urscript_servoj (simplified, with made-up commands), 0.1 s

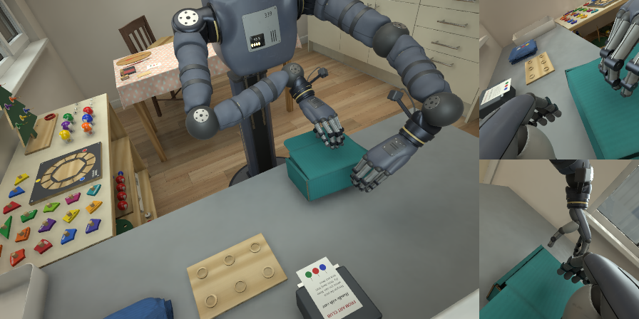R joints 58 17 -90 120 7 -97 87, 448 34 880, 24 3 -97, 96 12 24, 78, tips 15 0 124, 21 94 126, 4 94 125, -12 94 121, -28 95 107. L joints 71 13 -76 41 111 -76 -65, 609 49 856, -22 -3 -97, -4 100 -2, 72, tips 15 -3 124, 21 -90 125, 4 -90 125, -13 -91 122, -27 -89 109. Torso joints 686. Base. Camera 997 -373 1410, -74 17 -65, 36 92 -17
right: servoj([1.0167, 0.3052, -1.5662, 2.0986, 0.1294, -1.6941, 1.5118])
right: rq_move(47)
right: set_thumb([0.015, 0.000, 0.124])
right: set_index([0.021, 0.094, 0.126])
right: set_middle([0.004, 0.094, 0.125])
right: set_ring([-0.012, 0.094, 0.121])
right: set_little([-0.028, 0.095, 0.107])
left: servoj([1.2455, 0.2315, -1.3202, 0.7165, 1.9401, -1.3289, -1.1281])
left: rq_move(64)
left: set_thumb([0.015, -0.003, 0.124])
left: set_index([0.021, -0.090, 0.125])
left: set_middle([0.004, -0.090, 0.125])
left: set_ring([-0.013, -0.091, 0.122])
left: set_little([-0.027, -0.089, 0.109])
set_torso([0.686])
set_base([0.000, 0.000, 0.0000])

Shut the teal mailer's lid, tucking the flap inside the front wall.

right: servoj([0.9690, 0.3084, -1.6090, 2.1001, -0.0054, -1.6843, 1.5352])
right: rq_move(45)
right: set_thumb([0.016, -0.001, 0.124])
right: set_ring([-0.012, 0.095, 0.121])
left: servoj([1.2140, 0.2040, -1.3392, 0.6904, 1.9116, -1.3276, -1.1926])
left: set_little([-0.027, -0.092, 0.108])
